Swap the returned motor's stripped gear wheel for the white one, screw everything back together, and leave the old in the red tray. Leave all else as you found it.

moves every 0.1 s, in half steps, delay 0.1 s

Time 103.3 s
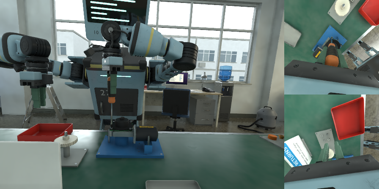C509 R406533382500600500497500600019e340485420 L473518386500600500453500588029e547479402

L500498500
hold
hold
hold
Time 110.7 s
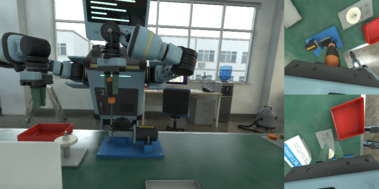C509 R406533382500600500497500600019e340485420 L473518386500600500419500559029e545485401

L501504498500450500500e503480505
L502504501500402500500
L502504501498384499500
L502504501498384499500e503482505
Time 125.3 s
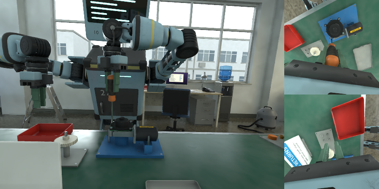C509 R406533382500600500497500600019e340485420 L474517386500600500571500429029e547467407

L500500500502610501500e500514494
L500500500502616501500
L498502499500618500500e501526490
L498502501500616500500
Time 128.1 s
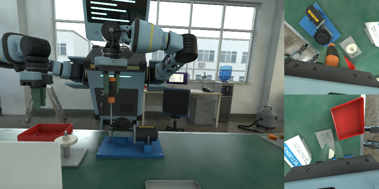C509 R406533382500600500497500600019e340485420 L473518386500600501428500430029e547470406

L502502499499388498500
L501502498499386498500
L502500499499384498500e497474512
L502500499499384498500
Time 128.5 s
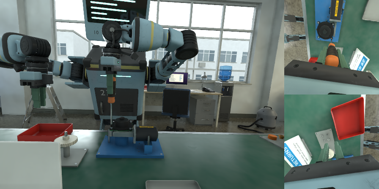C509 R406533382500600500497500600019e340485420 L473518386499600501503501400029e547466407

L502500499499384498500e493466517
L500500500499384498500
L500500500499384498500e491466518
L500500500499384498500
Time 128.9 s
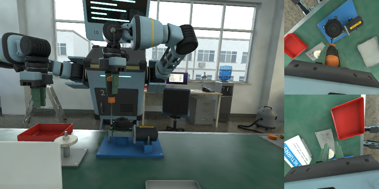C509 R406533382500600500497500600019e340485420 L473518386500600501585501447029e546458412

L501500498498384499500e489464520
L501498498498382499500
L500498500498382499500e486464523
L500498500498384499500
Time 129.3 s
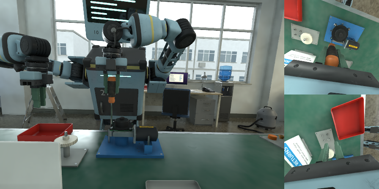C509 R406533382500600500497500600019e340485420 L473518386500600501598500521029e544452414

L498498499498388499500e481462526
L498492499498444499500e497492505
L500486500498524499500
L502490499500580500500
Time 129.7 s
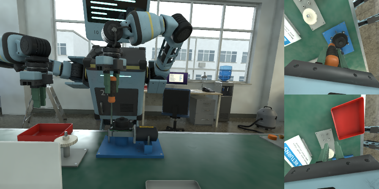C509 R406533382500600500497500600019e340485420 L473518386500600500561500579029e542447418

L502496499500606500500
L500500500501616498500e512534478
L500502500501618498500
L500502500501616498500e507532481
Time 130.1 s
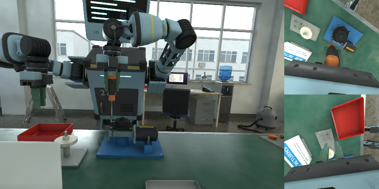C509 R406533382500600500497500600019e340485420 L473516386500600500598500519029e545454413

L502502501502616501500e506528485
L500500500502618501500
L500500500500618500500e504530485
L500502500501618498500
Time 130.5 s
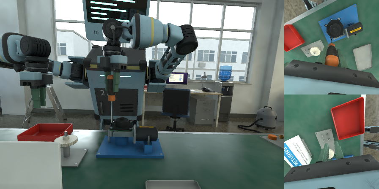C509 R406533382500600500497500600019e340485420 L473516386500600500577500436029e547462410

L500502500501616498500e499524487
L498502499502618501500
L498500499502618501500
L500500500500616500500e501526490
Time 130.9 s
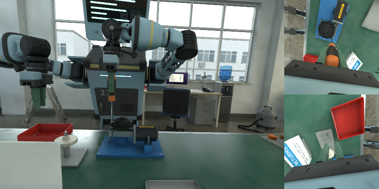C509 R406533382500600500497500600019e340485420 L473517386500600500488500401029e547470406

L499500502500618500500
L499500502500618500500e496522491
L499502502502618501500
L500500500502618501500e496518493
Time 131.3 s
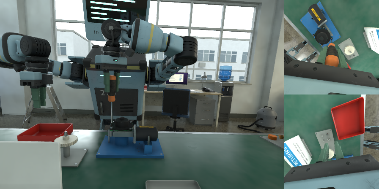C509 R406533382500600500497500600019e340485420 L473517386500600500422500438029e547474404

L498502499500618500500
L498500501500616500500e495516495
L499502502502616501500
L502504501502588501500e497514495
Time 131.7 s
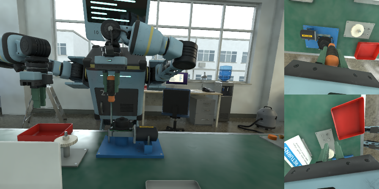C509 R406534382500600500496500600019e340485420 L473517386500600500405500531029e546479402

L500508500500548500500e500498500
L500508500500520500500e505492503
Le500500500
hold
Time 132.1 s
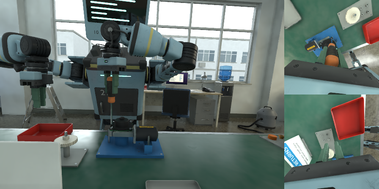C509 R406533382500600500497500600019e340485420 L473518386500600500421500561029e547479402

hold
L500504500500454500500
L500504500498410499500e503486505
L501502498498392499500
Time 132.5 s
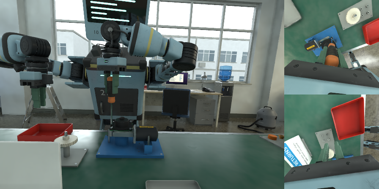C509 R406533382500600500497500600019e340485420 L473518386500600500409500542029e547478403

L501502498498390499500e502480507
L501502498498390499500e500474508
L501502498498392499500
L501502496498392499500e502478509
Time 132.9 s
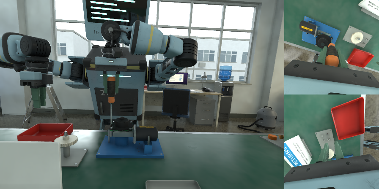C509 R406533382500600500497500600019e340485420 L473518386500600500404500473029e547474404

L503502497498392499500
L502502499498392499500e501474511
L502502499499394498500
L502502499499394498500
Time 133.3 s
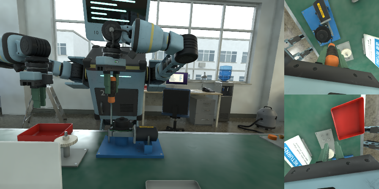C509 R406533382500600500497500600019e340485420 L473518386499600501454500411029e548470406

L502502499499392498500e497472512
L502502499499392498500
L502502499499394498500e494470513
L500500500499394498500
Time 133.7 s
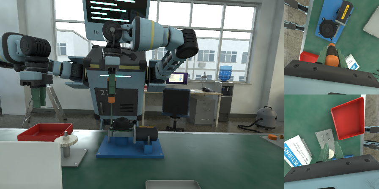C509 R406533382500600500497500600019e340485420 L473518386499600501532501405029e548465408

L500500500499392498500
L500500500499392498500e492468516
L502500499498392499500
L500500500498394499500e491468518
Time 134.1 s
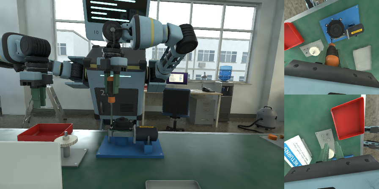C509 R406533382500600500497500600019e340485420 L473518386500600501591500458029e546458411

L500498500498402499500
L500494500498450499500e497492505
L500488500500500500500e504512493
L501490498500512500500e504516491
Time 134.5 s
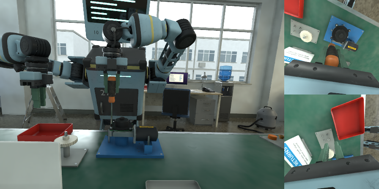C509 R406533382500600500497500600019e340485420 L473518386500600500598500519029e545454414

hold
hold
hold
L501500502500550500500
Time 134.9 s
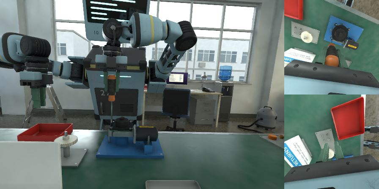C509 R406533382500600500497500600019e340485420 L473517386500600500599500514029e546456413

L501500504501598498500e508526486
L501500502502614499500
L500500500502616499500e504528485
L501502498502616501500
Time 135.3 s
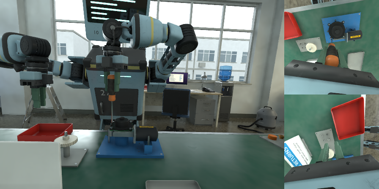C509 R406533382500600500497500600019e340485420 L473516387500600500590500457029e547461410

L500502500500616500500e505526489
L502502501500616500500
L502500501500618500500e503528488
L501500498502618501500
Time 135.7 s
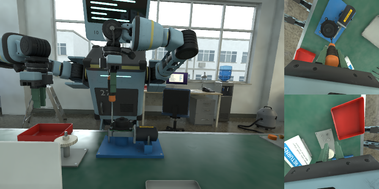C509 R406533382500600500496500600019e340485420 L474517386500600500515500401029e548469406

L499500498502616501500e498520491
L498502499500616500500
L498500499500618500500
L500502500501616498500e496524491
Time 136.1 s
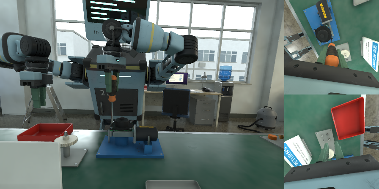C509 R406533382500600500497500600019e340485420 L474517386500600500442500419029e548472405

L500502500500608500500
L498506499502576501500
L500510500500538500500
L500510500500514500500
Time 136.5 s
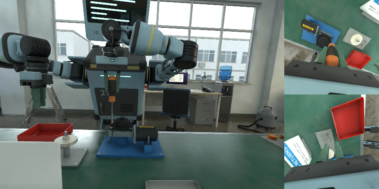C509 R406533382500600500497500600019e340485420 L474517386500600500402500480029e547478403

L500508500
hold
hold
L499500502e499492502
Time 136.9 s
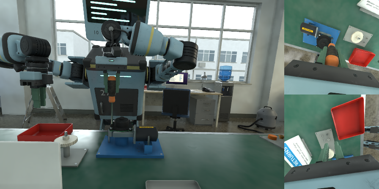C509 R406533382500600500497500600019e340485420 L473517386500600499401500487029e547478403

L499494502
L498494499
hold
L498504499500500500500
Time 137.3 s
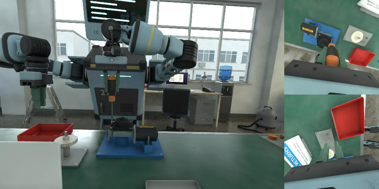C509 R406533382500600500497500600019e340485420 L473517386500600500401500486029e547477403

L498510499
L500508500
hold
L500506500
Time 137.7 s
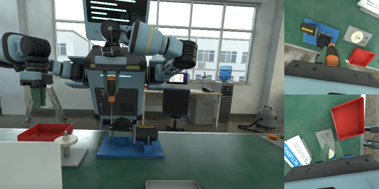C509 R406533382500600500497500600019e340485420 L473517386500600500401500487029e546477403

hold
hold
L498504501500454500500
L498504501498408499500e498480506
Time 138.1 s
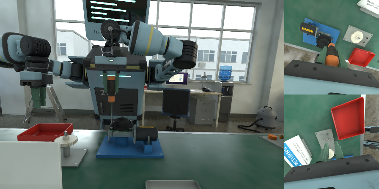C509 R406533382500600500497500600019e340485420 L473517386500600500402500482029e546477403

L498504501498390499500
L500504500498386501500
L502504501499388502500e506478510
L502504501499388502500
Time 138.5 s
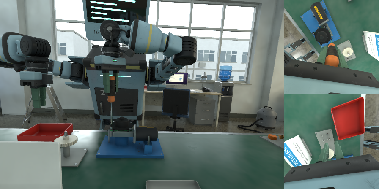C509 R406533382500600500497500600019e340485420 L473517386501600499445500416029e546473404

L502506501499386502500
L502506501500388500500e502480509
L502506501500388500500
L499506502500386500500e499474512
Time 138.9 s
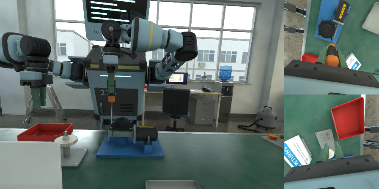C509 R406533382500600500497500600019e340485420 L473517386501600499525499403029e547468406

L499506502499388502500
L499506502499388502500e499474512
L499506502499386502500
L499506502499386502500e494474513
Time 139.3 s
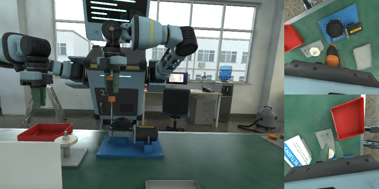C509 R406533382500600500497500600019e340484420 L473517386501600499593499464029e547461410

L499506502499388502500
L498506501499388502500e492470516
L498506501499388502500
L498506499499388502500e489470518
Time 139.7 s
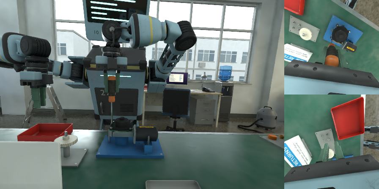C509 R406533382500600500497500600019e340485420 L473517387501600499589499545029e545454413

L498504499499388504500
L498504499499396504500e489470520
L500502500499434502500
hold
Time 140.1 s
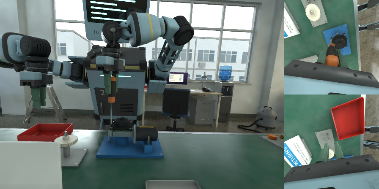C509 R406533382500600500497500600019e340485420 L473518387501600500542500591029e543449416

hold
L501498498500500500500
hold
hold
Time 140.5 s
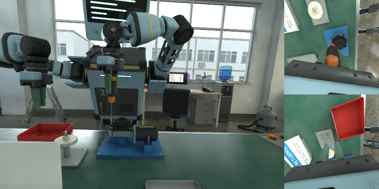C509 R406533382500600500497500600019e340485420 L473518387501600500538500592029e542448417

L500494500498512499500e506510493
L499488502498520499500e512522487
L500492500500516500500e509516490
hold
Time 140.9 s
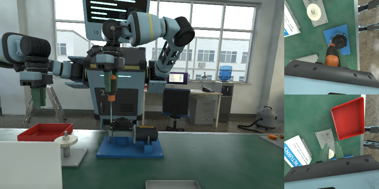C509 R406533382500600500497500600019e340485420 L473517387501600499546501589029e544451416

hold
hold
L500466500500510500500e504502501
L504438501500526500500
L508446502502558501500
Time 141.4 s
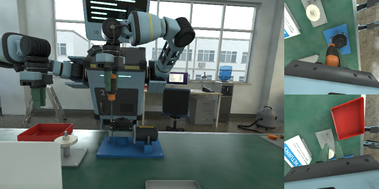C509 R406534382500600500497500600019e340485420 L473512386501600499553500585029e545451415

L512468503502590499500
L515486500502606499500e516524488
L515494500502608501500e516524488
L514498502502608501500e516526488
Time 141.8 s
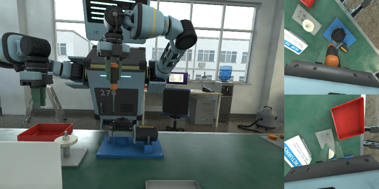C509 R406533382500600500497500600019e340485420 L475505387501600500590500543029e547455414

L514498502500608500500e514528487
L514500502501608498500e512530487
L515500500501610498500e512530487
L513500499502608501500e511528489
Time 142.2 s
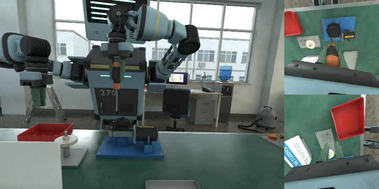C509 R406533382500600500497500600019e340485420 L479505387501600499589499454029e551463410

L512500501502608501500e511526490
L514502502502608501500e511528490
L514500502501610498500e510526492
L515500500500608500500e508526492
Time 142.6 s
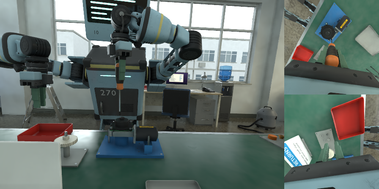C509 R406533382500600500497500600019e340485420 L482505387500600500528500404029e554469408

L514500502502608501500e508526492
L515500500502610501500e508522494
L513502499500608500500e506524493
L512500501500608500500e506526493
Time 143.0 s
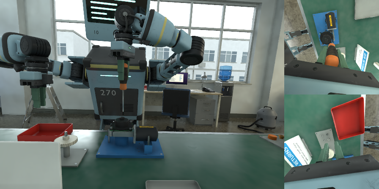C509 R406533382500600500497500600019e340485420 L485505387500600500458500409029e555473407

L514500502502608501500e507522496
L514500502502606501500e508510500
L515500500500606500500e510504503
L513500499500604500500e514494508
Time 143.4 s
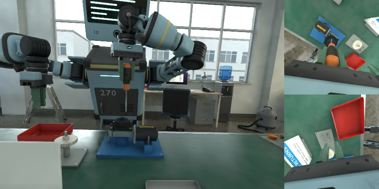C509 R406533382500600500497500600019e340485420 L488505387500600500405500468029e557477406

L512502501502604501500e513500506
L514502502502606501500e509518498
L515506500502606501500e509526496
L511514499500590500500e517504507
